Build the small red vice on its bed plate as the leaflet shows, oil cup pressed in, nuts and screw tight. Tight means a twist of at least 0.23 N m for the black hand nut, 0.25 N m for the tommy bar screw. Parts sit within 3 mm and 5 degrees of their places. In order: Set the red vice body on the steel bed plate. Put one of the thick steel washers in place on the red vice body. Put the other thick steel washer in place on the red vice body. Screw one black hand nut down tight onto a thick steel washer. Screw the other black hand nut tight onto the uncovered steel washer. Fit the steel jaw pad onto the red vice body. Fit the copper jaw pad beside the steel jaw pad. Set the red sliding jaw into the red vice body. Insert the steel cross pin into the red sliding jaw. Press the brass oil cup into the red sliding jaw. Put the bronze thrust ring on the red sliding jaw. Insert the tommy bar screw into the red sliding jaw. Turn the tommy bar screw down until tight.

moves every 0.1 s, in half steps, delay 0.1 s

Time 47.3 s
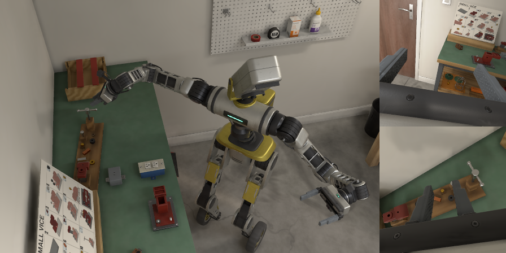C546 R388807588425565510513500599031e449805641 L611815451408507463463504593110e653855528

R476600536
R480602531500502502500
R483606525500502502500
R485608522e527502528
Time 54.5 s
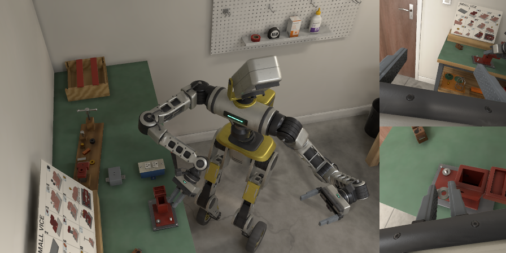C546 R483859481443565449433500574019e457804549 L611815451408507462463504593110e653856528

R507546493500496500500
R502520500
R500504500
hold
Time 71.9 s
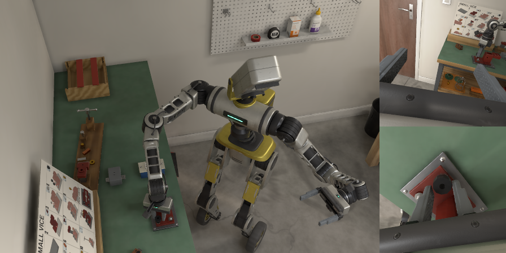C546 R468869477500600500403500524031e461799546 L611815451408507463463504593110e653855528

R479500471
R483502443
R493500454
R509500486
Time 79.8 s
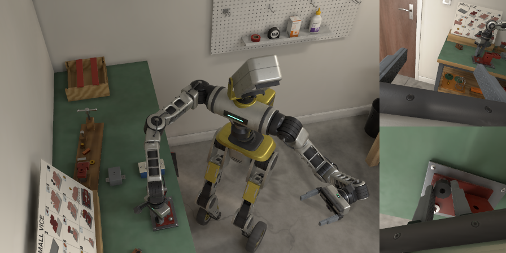C546 R467870473500600500434500575027e463799544 L611815451408507462463504593110e653855529

hold
hold
R498500502500504500513
hold
hold
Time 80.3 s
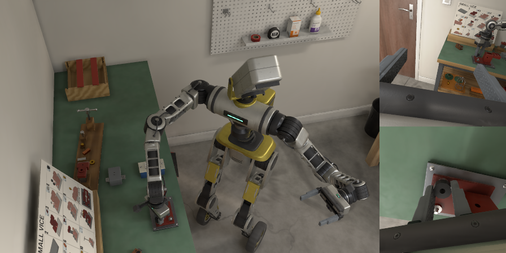C546 R467870474500600500437500578032e463799544 L611815451408507462463504593110e653855529

hold
R500486502
R495458505498500502500
R480434516495498503500
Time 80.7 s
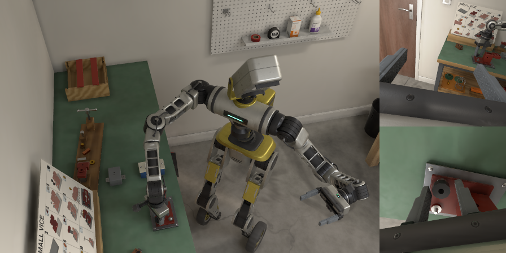C546 R467868474500600500438500579040e461797545 L611815451408507463463504593110e653855529

R461422531494496507500
R447420542492496509500
R441422547490496508500
R439426551490496510500e461452572
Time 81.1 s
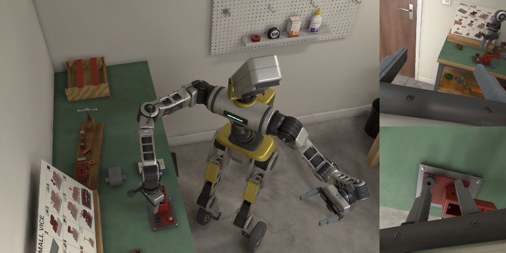C546 R459853480495600495437501577040e454788554 L611815451408507463463504593110e653855529

R439428551492496511500e469456573
R438430553492496511500
R436432554490494510500
R432436554490494510500
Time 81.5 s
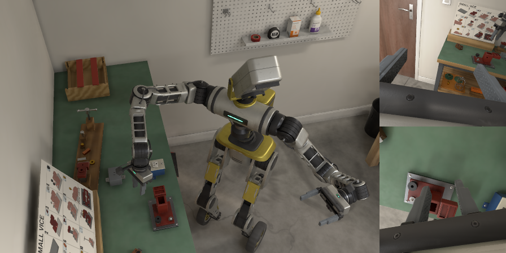C546 R444835493487598486434502575040e445778575 L611815451408507463463504593110e653855528

R432438554489494512500
R432440556489496512500
R429442559489496512500
R427446561487494512500
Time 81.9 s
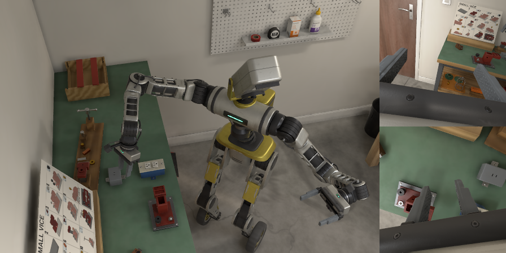C546 R431823503480596478431503572040e442776587 L611815451408507463463504593110e653855528

R427452561487494512500e494504572
R424456562487494512500e498508573
R422462564487494514500
R419472565487494514500
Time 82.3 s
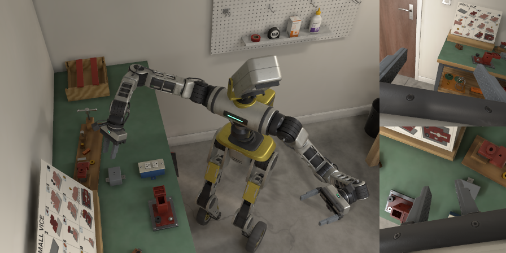C546 R414812516473591468427503569040e440778604 L611815451408507463463504593110e653855528

R419482567487494514500
R419494567487494514500
R419510565487494514500
R422530562487496514500
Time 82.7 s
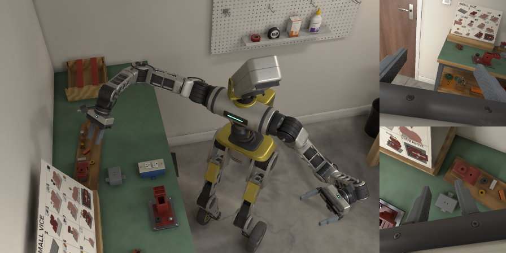C546 R394808533465583456423502564040e440787621 L611815451408507463463504593110e653855528

R429550557487496512500
R441568551490496510500
R451582541492496509500
R461590533493498507500
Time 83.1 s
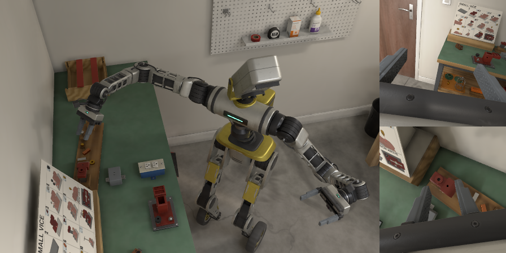C546 R380820545460576448421501561040e443796631 L611815451408507463463504593110e653855528

R470598527494498507500
R478602520495498505500
R483604515
R487604512498500502500
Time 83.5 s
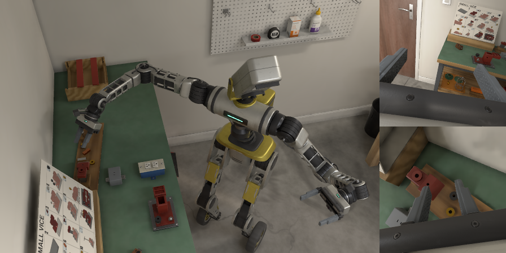C546 R373842550458572444420500560040e444800634 L611815451408507463463504593110e653855528

R493604507
R497592504500500502500
R498572502
R500546502
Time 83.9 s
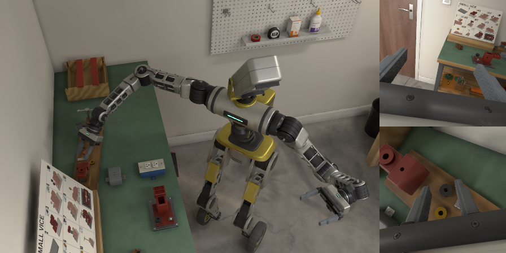C546 R372863551458571443420500560040e443801631 L611815451408507463463504593110e653855528

R500520502
hold
hold
R497508493
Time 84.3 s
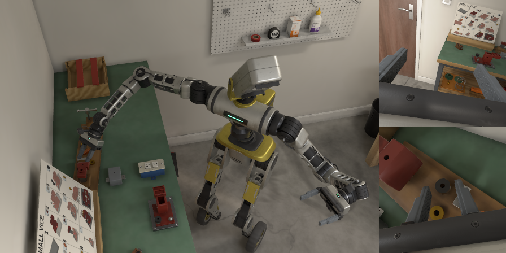C546 R372867552458571443420500560040e442802630 L611815451408507463463504593110e653855528

R495516487e490494478 Le500500500
R493518486
R493512486
R496516491
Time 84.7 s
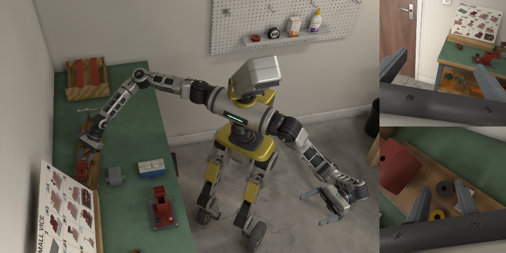C546 R371870549458571443420500560040e441801626 L611815451408507462463504593110e653855528

R495512493
R496508497
hold
hold
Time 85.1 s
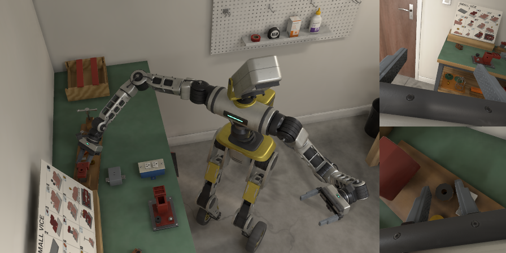C546 R370872548458571443420500560040e440802623 L611815451408507463463504593110e653855528

hold
R500500500500500500476
hold
hold
hold
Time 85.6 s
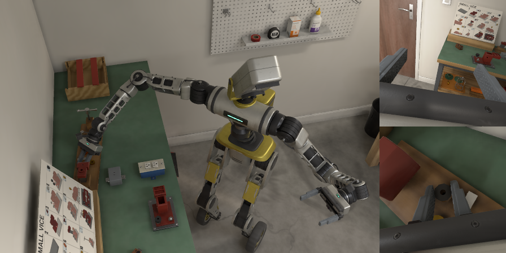C546 R370872548458571443420500560026e440802623 L611815451408507463463504593110e653855528

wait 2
R506476509
R511452516
R513434515
R513426507
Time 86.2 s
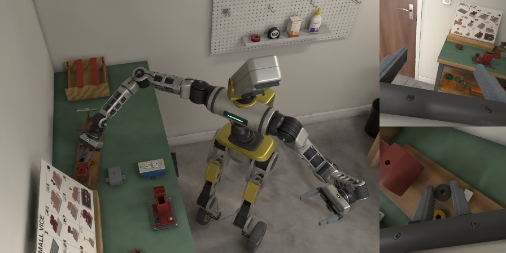C546 R371866550458571444420500560026e441801628 L611815451408507463463504593110e653855528

R515412497
R521400488498502500500
R535400477498504500500
R548408467500506500500
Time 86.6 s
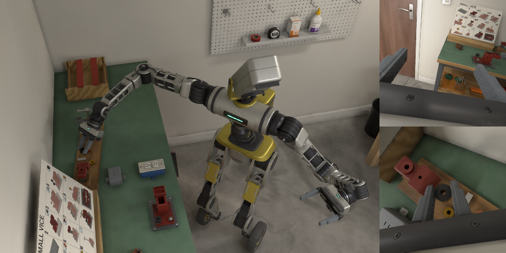C546 R375846549457570443421500561026e445800635 L611815451408507463463504593110e653855528

R559422459500508500500
R571436451500508498500
R580450447500508498500
R585464444500510500500
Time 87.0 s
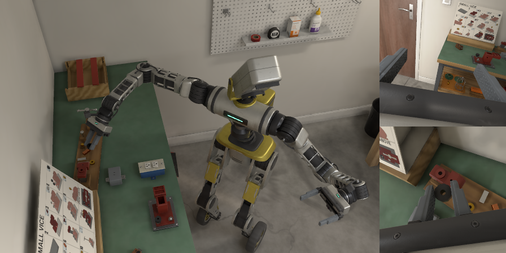C546 R392828538454571447425500566026e444798634 L611815451408507462463504593110e653855528

R590476441500510500500
R592486439500510500500e484468456
R591496441500510500500
R590498441500510500500
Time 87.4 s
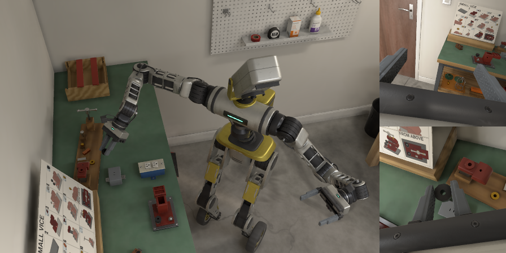C546 R409825527449570450430500571026e442794627 L611815451408507462463504593110e653855528

R590508441500510498500
R590514441500512498500
R591518441500510498500e493466403
R591522441498510500500e501468394
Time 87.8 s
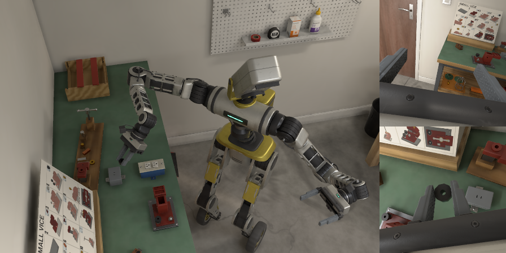C546 R432827512445571455436500577026e438785605 L611815451408507462463504593110e653855528

R589526442498510500500e510474388
R587530442500510498500
R587534444500510498500
R587538444500510500500
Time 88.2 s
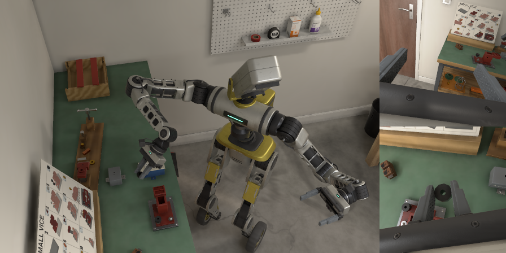C546 R449833501443571459442500581026e440781586 L611815451408507462463504593110e653856528

R584540446500510500500
R582544447500508500500e552514394
R580552449500508500500e559522400
R577558450500508500500e564532407
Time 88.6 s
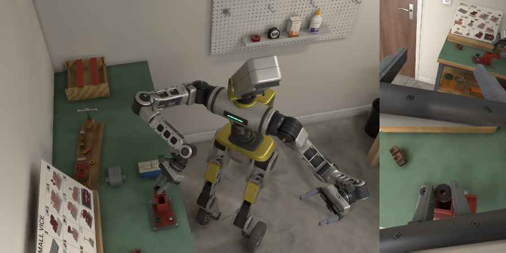C546 R469844488439571464449499586026e453785556 L611815451408507462463504593110e653855528

R573566453498508500500
R566570458498506500500
R544564472500504500500
R524552484500502500500
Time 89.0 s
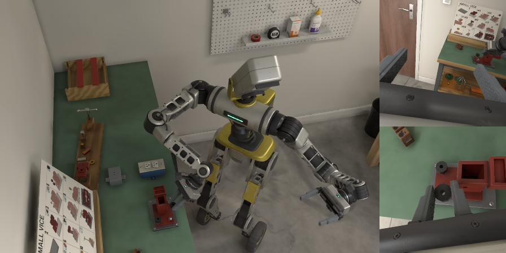C546 R483858480437571467454500589026e466795541 L611816451408507462463504593110e653855528

R509532494
hold
hold
hold
R487504493
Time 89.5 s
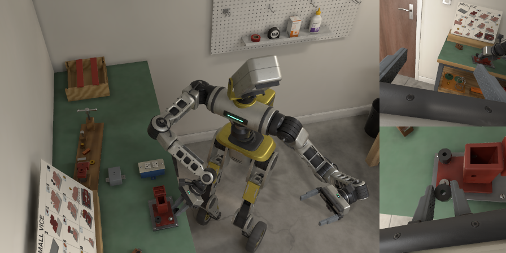C546 R484862479437571467454500589026e467798540 L611815451408507463463504593110e653855528

R474508487
R470510486
R474508487
R485508493
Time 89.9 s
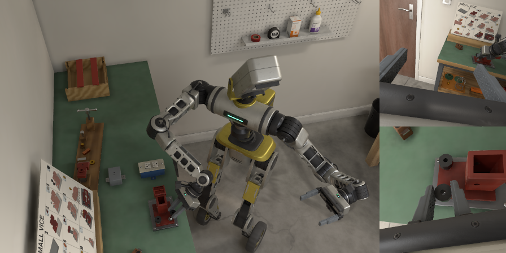C546 R480864476437571467454500589026e466799541 L611815451408507463463504593110e653855528

R496508497
R500508500
R500508500
R500508500
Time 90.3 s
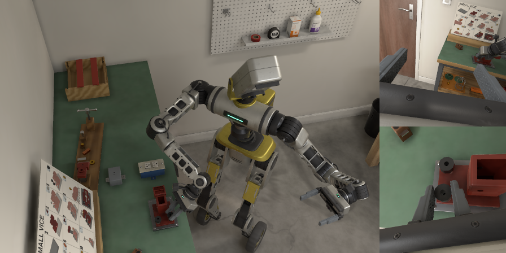C546 R478866475437571467454500589026e466800541 L611815451408507463463504593110e653855528

R502508500
hold
R500502502
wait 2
R500502502500512500500
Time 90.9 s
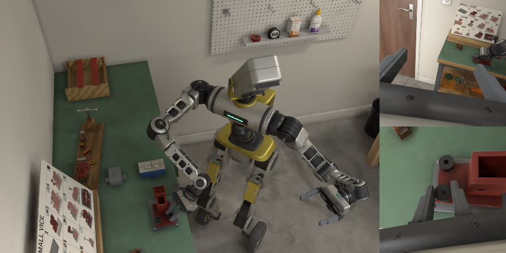C546 R478867475437571467454500589026e466800541 L611815451408507463463504593110e653855528

R500502502500524500500
R499502504500532500500
R499502504500536500500
R499502504500538500500
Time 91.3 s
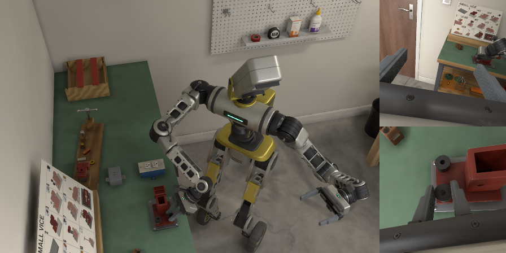C546 R478867476432571479471500596026e472803537 L611815451408507462463504593110e653855528

R499502504500536500500
R499502504500536500500
R499502504500536500500
R499502504500536500500
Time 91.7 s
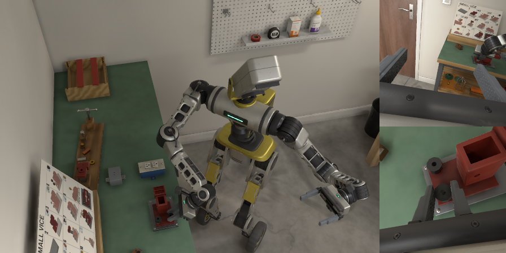C546 R478867476429571499499500600026e480807533 L611815451408507462463504593110e653855528

R499502504500534500500
R499502504500522500500
hold
hold
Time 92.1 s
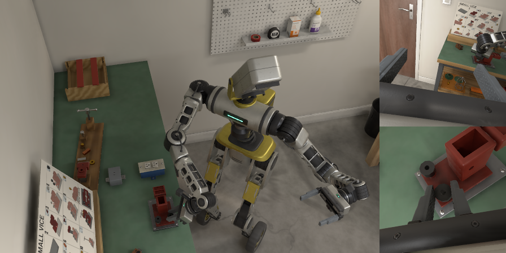C546 R478867477430571512518500598026e484808531 L611815451408507462463504593110e653855528

R500504502500500500510
hold
R498494500500500500500
R500468500
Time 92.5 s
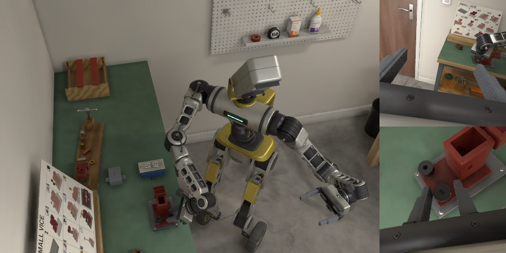C546 R478868477430571513518500598036e484809532 L611815451408507463463504593110e653855528

R500442500500500498500e490458500
R500434500498500491500e481444502
R500444500495502483500e476448509
R500464500493504472500
